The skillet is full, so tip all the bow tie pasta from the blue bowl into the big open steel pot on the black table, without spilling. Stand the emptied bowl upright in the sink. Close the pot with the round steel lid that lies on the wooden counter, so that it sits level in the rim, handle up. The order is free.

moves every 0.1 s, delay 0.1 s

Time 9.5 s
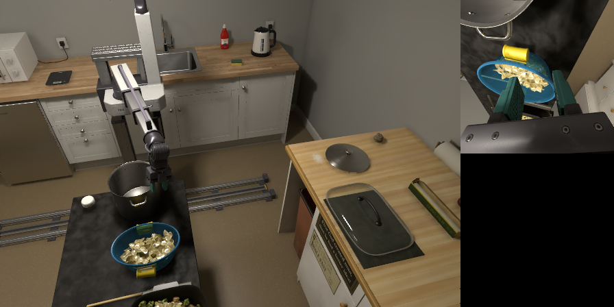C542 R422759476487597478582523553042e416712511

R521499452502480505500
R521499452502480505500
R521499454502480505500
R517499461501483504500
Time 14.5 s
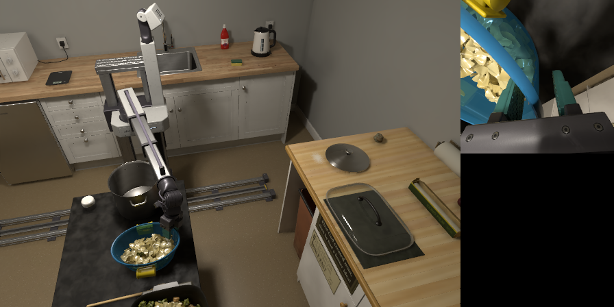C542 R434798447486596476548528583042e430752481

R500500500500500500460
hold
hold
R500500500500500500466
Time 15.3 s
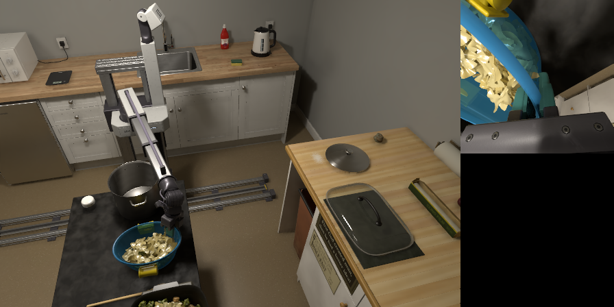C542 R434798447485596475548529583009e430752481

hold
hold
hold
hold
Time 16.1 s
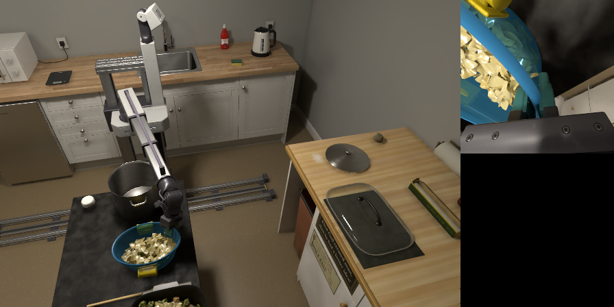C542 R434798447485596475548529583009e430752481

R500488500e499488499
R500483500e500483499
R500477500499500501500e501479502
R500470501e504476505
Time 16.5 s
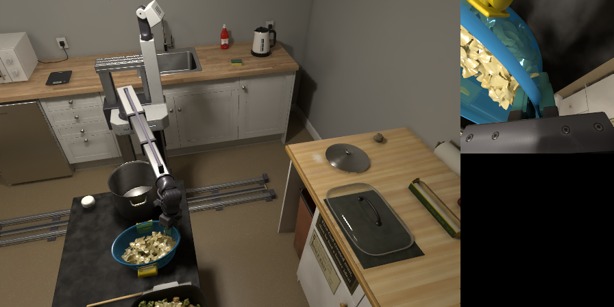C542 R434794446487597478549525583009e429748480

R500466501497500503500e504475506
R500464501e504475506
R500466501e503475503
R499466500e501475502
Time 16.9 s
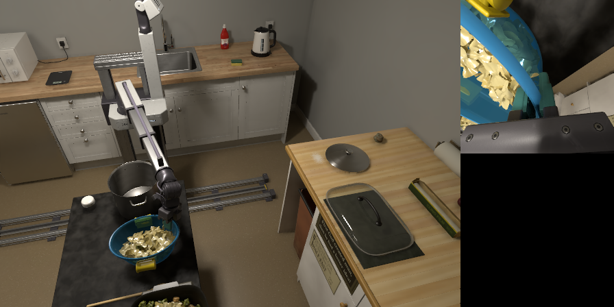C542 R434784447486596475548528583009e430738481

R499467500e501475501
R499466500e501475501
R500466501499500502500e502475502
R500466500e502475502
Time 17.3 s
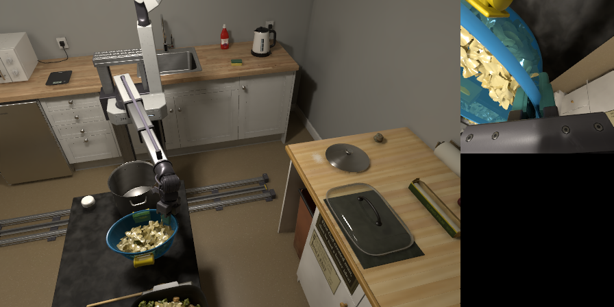C542 R434774447486596475548528583009e430728481

R500466500e501475501
R500466500e500475501
R499467501e500475501
R500466501e500475501
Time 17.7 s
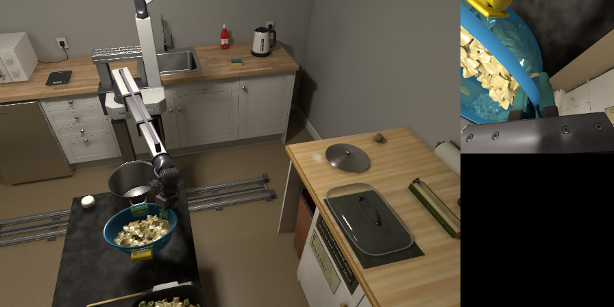C542 R434764446485596475548529583009e430718481

R500467501e500475501
R500467500e501475500
R499466501e500475501
R499466501e500475501
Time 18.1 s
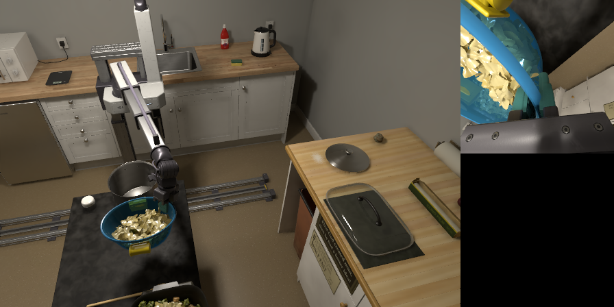C542 R434754446485596475548529583009e430708481

R500466501e501475501
R500467500e501475500
R500467500e501475500
R500467500e500475500
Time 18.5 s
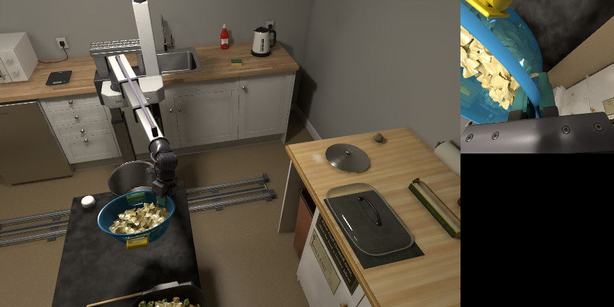C542 R434744447485596475548529583009e430698481

R500467501e501475501
R500469501e500475500
R499472501e499475499
R499478500e499480498
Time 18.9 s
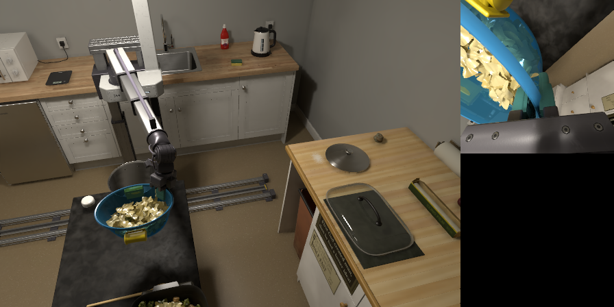C542 R434734447486596475548529583009e430688481

R499485500e500488499
hold
hold
hold
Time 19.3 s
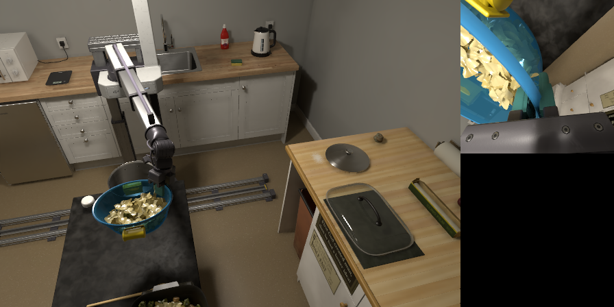C542 R434729446486596476548528583009e429682481

R500498501
hold
hold
hold
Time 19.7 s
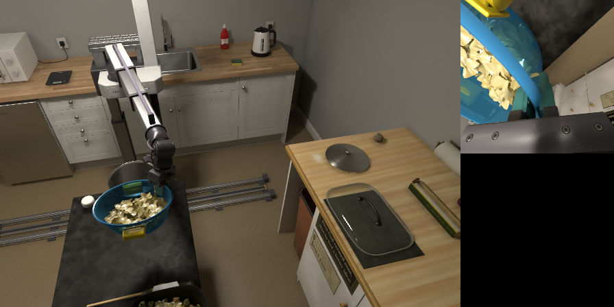C542 R434729447486596476548528583009e430682481

hold
hold
hold
hold
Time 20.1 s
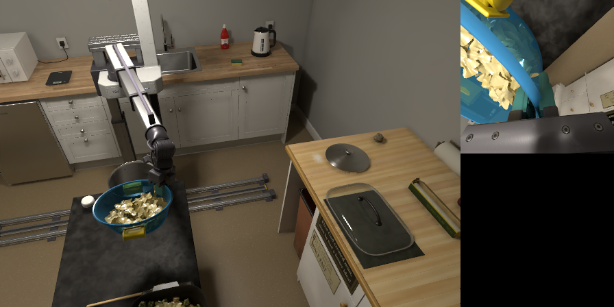C542 R434729447486596476548528583009e430682481

hold
hold
hold
hold
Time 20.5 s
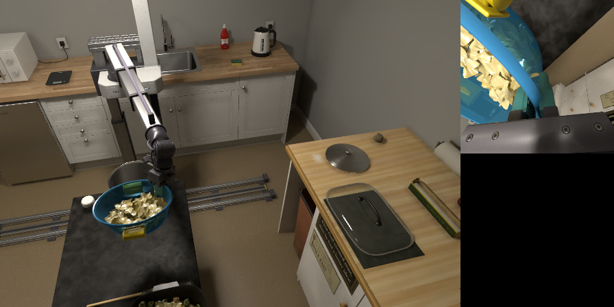C542 R434729447486596476548528583009e430682481

hold
hold
hold
hold
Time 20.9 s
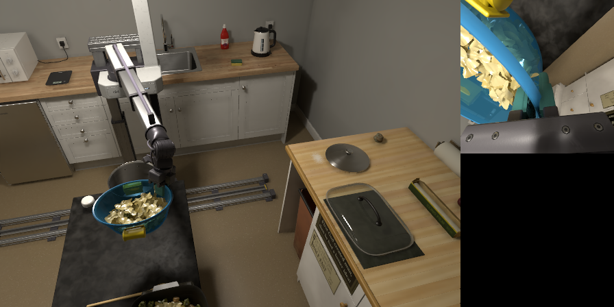C542 R434729447486596476548528583009e430682481

hold
hold
hold
hold
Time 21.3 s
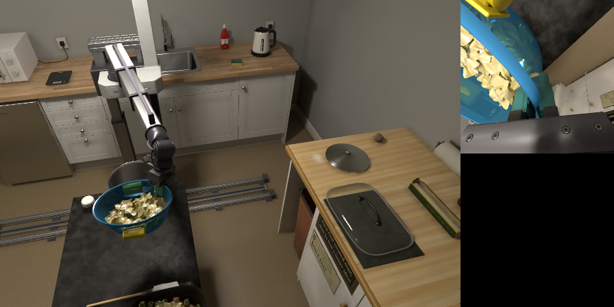C542 R434729447486596476548528583009e430682481

hold
hold
hold
hold
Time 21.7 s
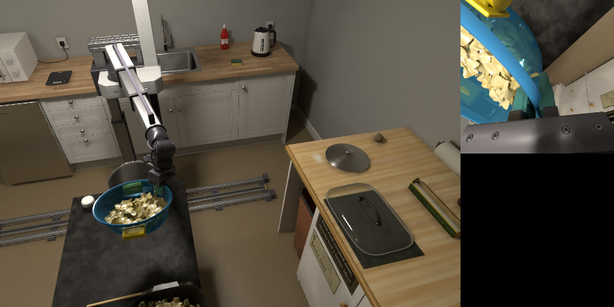C542 R434729447486596476548528583009e430682481

hold
hold
hold
hold
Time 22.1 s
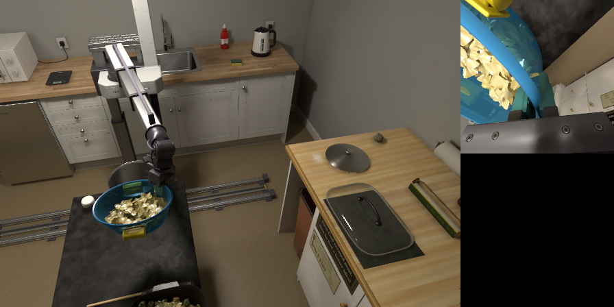C542 R434729447486596476548528583009e430682481

hold
hold
hold
hold
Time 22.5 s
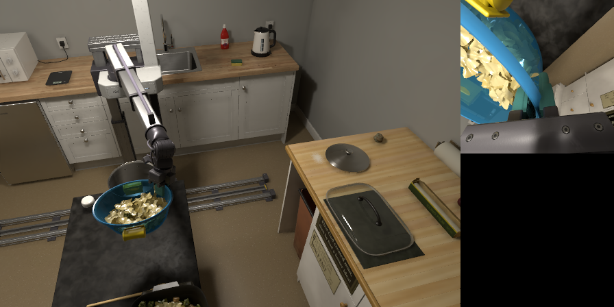C542 R434729447486596476548528583009e430682481

hold
hold
hold
hold
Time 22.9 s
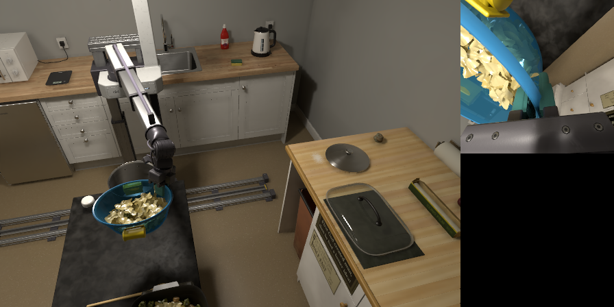C542 R434729447486596476548528583009e430682481

hold
hold
hold
hold
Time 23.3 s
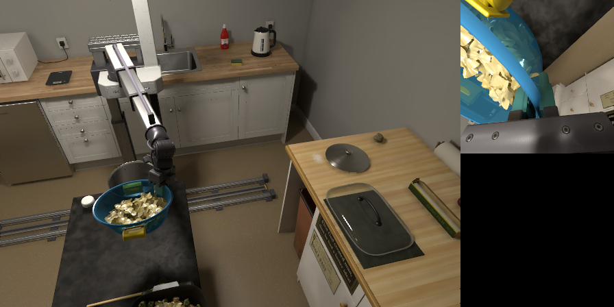C542 R434729447486596476548528583009e430682481

hold
hold
hold
hold
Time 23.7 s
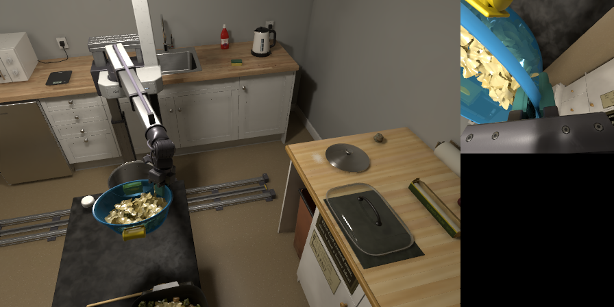C542 R434729447486596476548528583009e430682481

hold
hold
hold
hold
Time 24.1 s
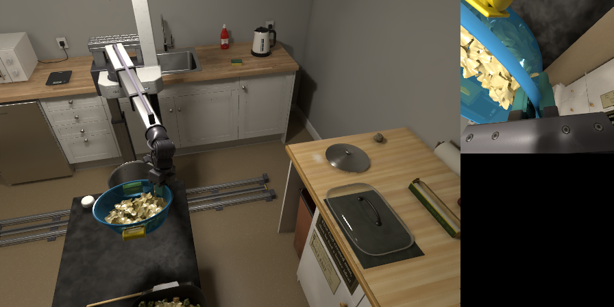C542 R434729447486596476548528583009e430682481

hold
hold
hold
hold
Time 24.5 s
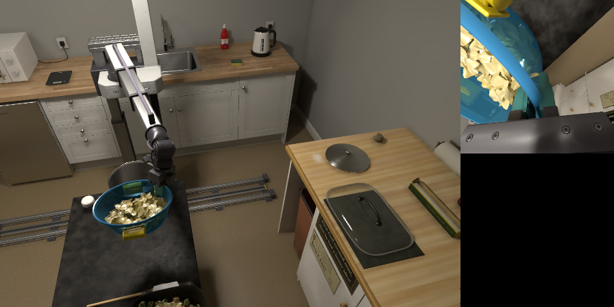C542 R434729447486596476548528583009e430682481

hold
hold
R503498507498501502500
R506498515498503502500
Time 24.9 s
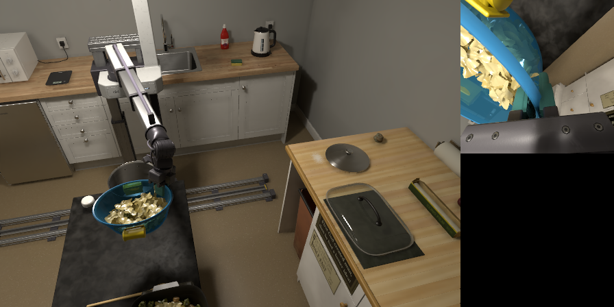C542 R434729447486596476548528583009e430682481

R511498526498506502500
R513498535499508502500
R517498545499511502500
R519498552498515503500
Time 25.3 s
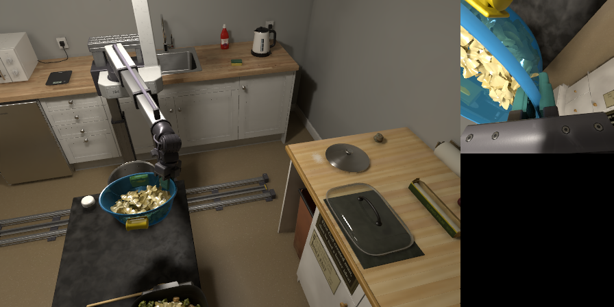C542 R438729457483596477556528578009e433682489

R521497556498517503500
R521498557498518502500
R521498557498518502500
R521499557498519502500
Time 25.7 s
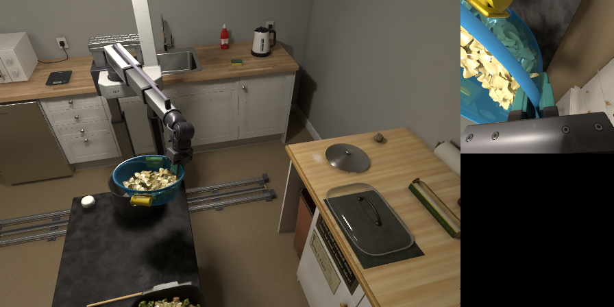C542 R446729478478596481573529562009e442682506

R526499556499517499500
R530501552499515495500
R534503542499511490500
R533503531498508486500
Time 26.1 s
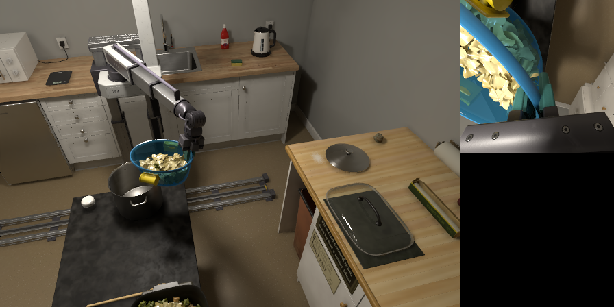C542 R456729499480597485587525543009e449682524

R523502518498504483500
R509500507498501483500
R498498501498500483500
R493496499498499482500
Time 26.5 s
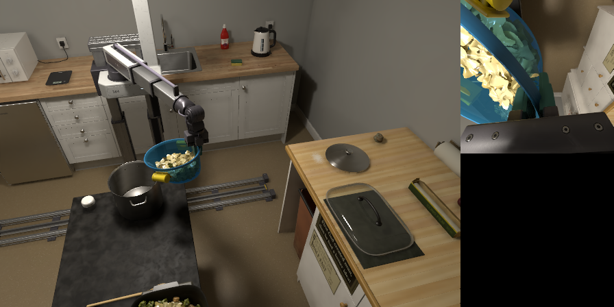C542 R464730506504599484592503538009e447682532

R488494501498500482500
R482492501498500483500
R477490502498500483500
R474488501498499482500
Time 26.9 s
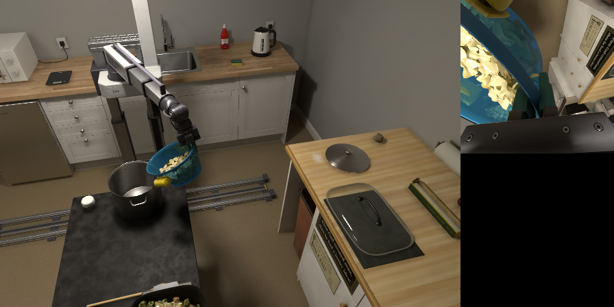C542 R459727506530594482590479539009e432682535

R470486502498500482500
R465484503498500482500
R460482504498500482500
R457481503498500481500
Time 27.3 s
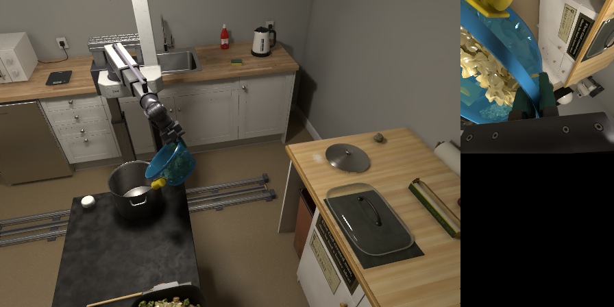C542 R448721507554582481581456540009e412681537

R457479503498500482500
R458478503498500482500
R461479504498500484500
R465480503499501485500
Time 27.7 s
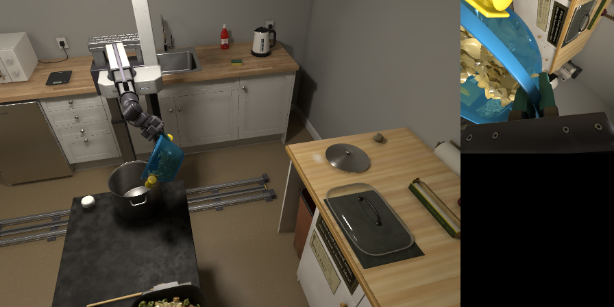C542 R432713508573565480566438541009e389681541

R469481503499500487500
R473482503499500488500
R475482503498500489500
R476483502498500489500e473503504
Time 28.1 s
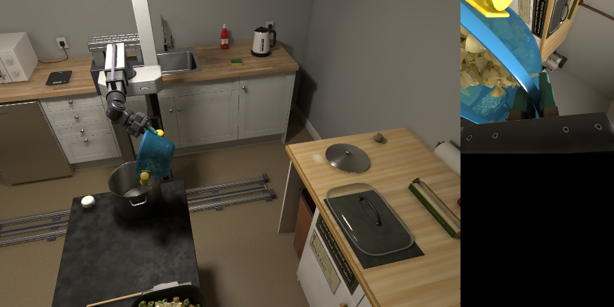C542 R420706509584551479554427542009e374681543

R477483502499500489500e473504503
R478484502499500489500e475504502
R486488502499500493500e484503502
R493493501e492503500
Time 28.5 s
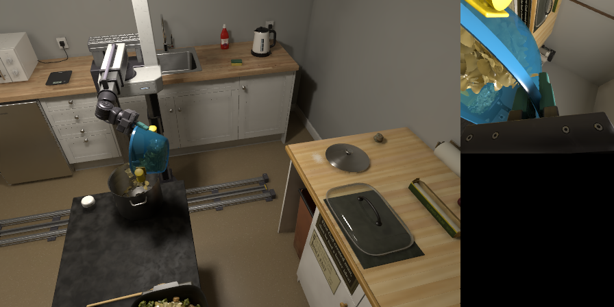C542 R411700509590538479544421543009e364682544

R500497500e499503499
Re499503499
R500498500500500498500
hold
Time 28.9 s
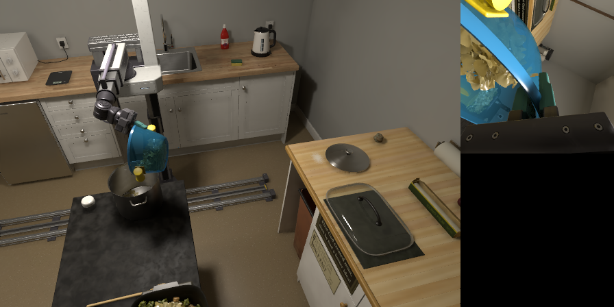C542 R411700509590537479543420543009e362681544

R499499501500500498500
hold
hold
R500498500500500499500
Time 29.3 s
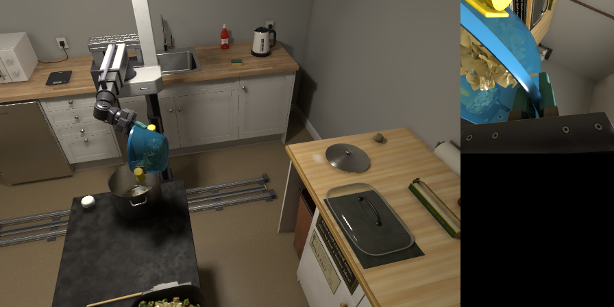C542 R410700509591536479542420542009e362682544

hold
hold
hold
hold
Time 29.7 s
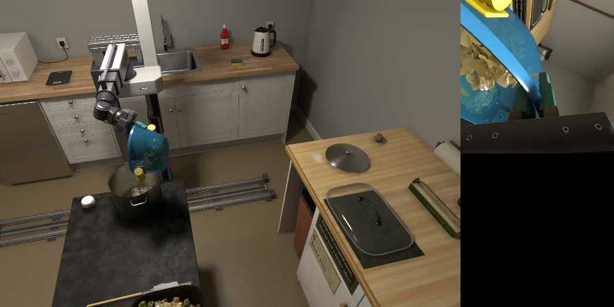C542 R411700509591536479541419542009e362682544

hold
hold
hold
R499502501e499505501
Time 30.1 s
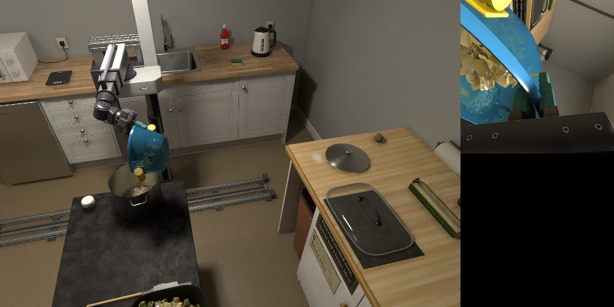C542 R410700509591536479542419542009e362682544

R499510501e499512501
R500519501e500520500
R500525500e500524500
R500527500e500525500
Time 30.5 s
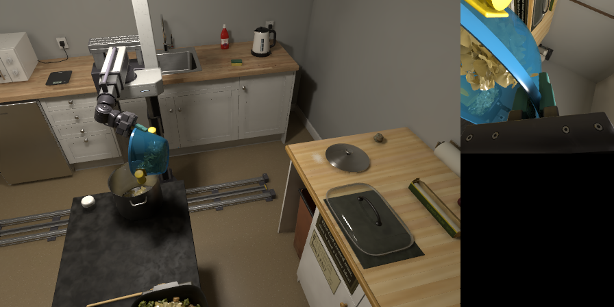C542 R410705509591536479542419542009e362686544

R499524500e500525500
R500517501e499521501
R500508501e500511500
R500501501500500499500e500503500
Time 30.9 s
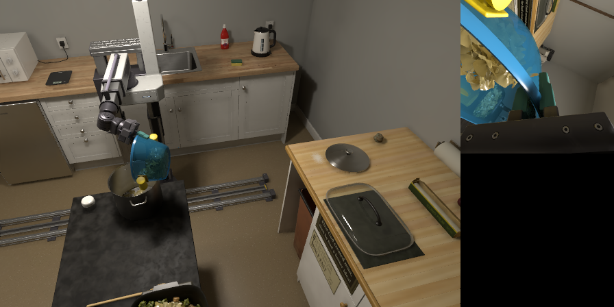C542 R411714509591536479541419542009e362695544

R499498500
hold
hold
hold
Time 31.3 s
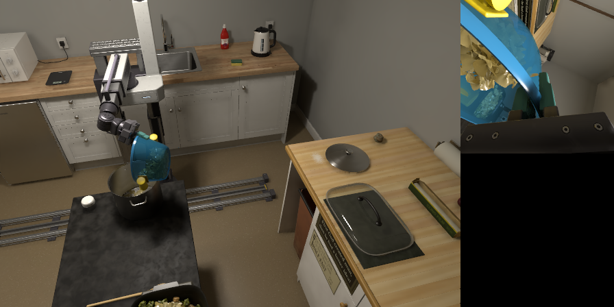C542 R410714509591536479541419542009e362696544

hold
hold
R499498501499500498500
R495494501499500496500
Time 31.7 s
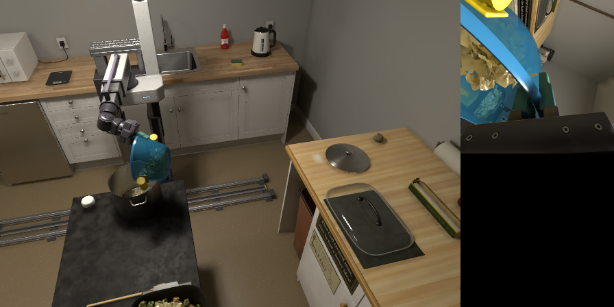C542 R410714509591536479541419542009e362696544

R491490501498500494500
R489487501499500493500
R489485502499500492500
R488485502499499491500
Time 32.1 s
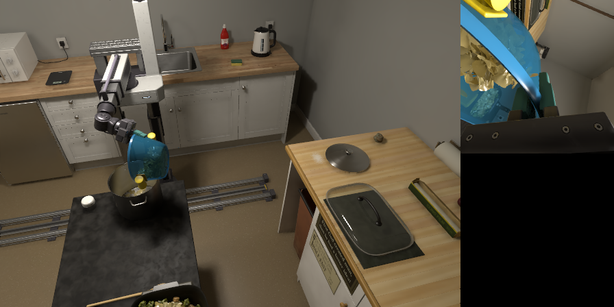C542 R407711509593529479536417543010e359697545

R487485502499499491500
R486485501499500491500
R486484501499500491500
R485484502499500491500
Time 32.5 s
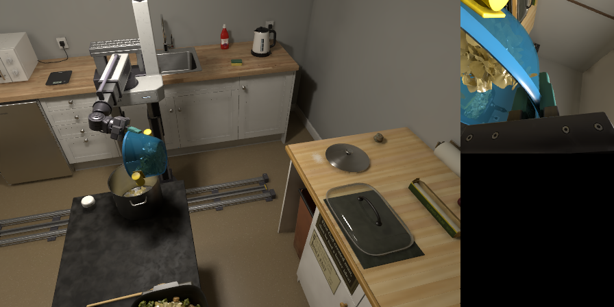C542 R402705510596519479526414543010e354696545

R486485502499500491500
R491490501
R496494500
hold
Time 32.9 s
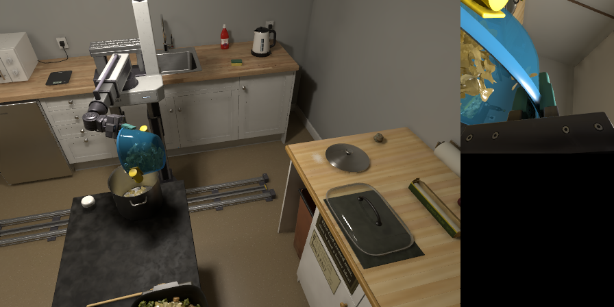C542 R398701510597510479519412544010e349696545

hold
hold
R500498501500500499500
hold
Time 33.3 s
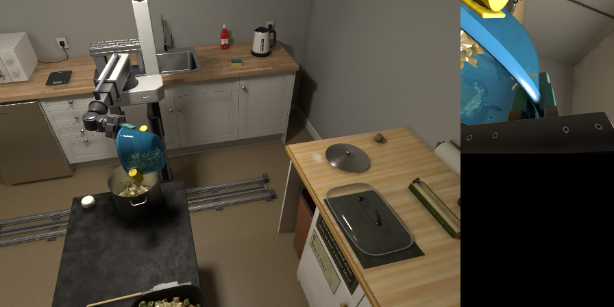C542 R398701510597510479518412544010e349696545

hold
R500499500
hold
hold
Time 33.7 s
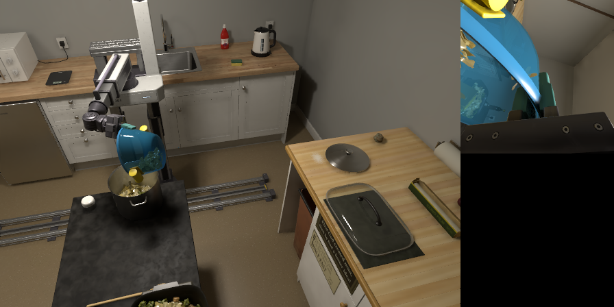C542 R398701510597510479518412544010e349696545

hold
hold
R500502500e500504500
R500510500e500511500
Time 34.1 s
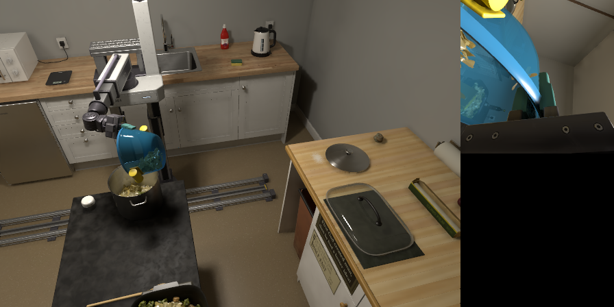C542 R398701510597510479518412544010e349696545

R500519500e500520500
R500525501e500524500
R500526501e500526500
R500523500e500524500
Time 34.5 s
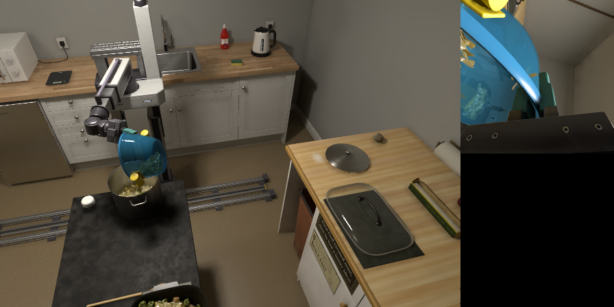C542 R398709510597510479518412544010e349703545

R500515500e500516500
Re500507500
hold
hold
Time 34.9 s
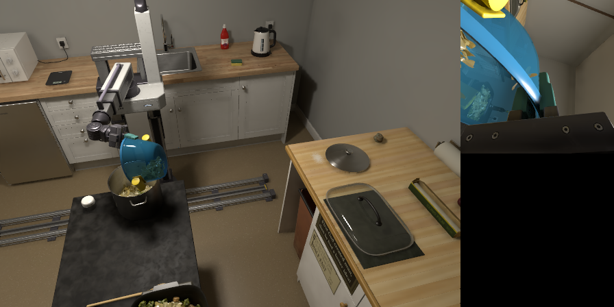C542 R398714510597510479518412544010e349710545

hold
hold
R494494500499500497500
R489491501499500495500
R486488501499500493500
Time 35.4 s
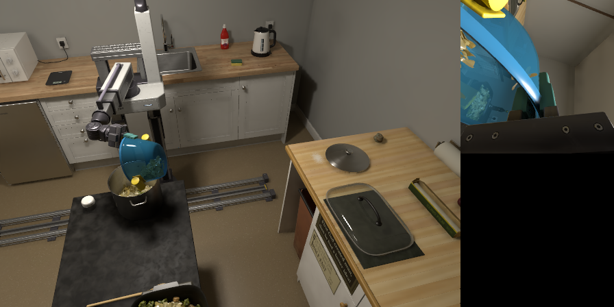C542 R397713510598508479516412544010e349710545

R487488501499500493500
R488487501499500493500
R488487501499500493500
R487488501499500493500
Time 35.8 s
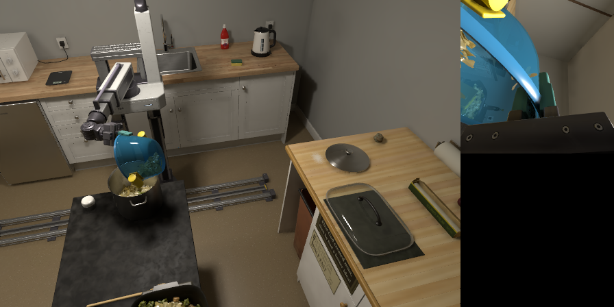C542 R392709511598500479509411545010e345710546

R487488501499500493500
R487487501499500493500
R488487502499500493500
R488487502499500493500
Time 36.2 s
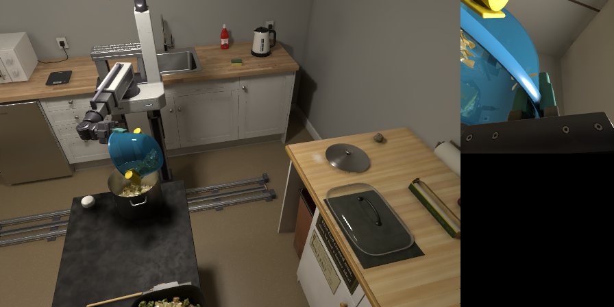C542 R387705511597491480501411545010e341710546

R487487501499500492500
R485485501499500491500
R482483501499500490500
R479480502499500488500
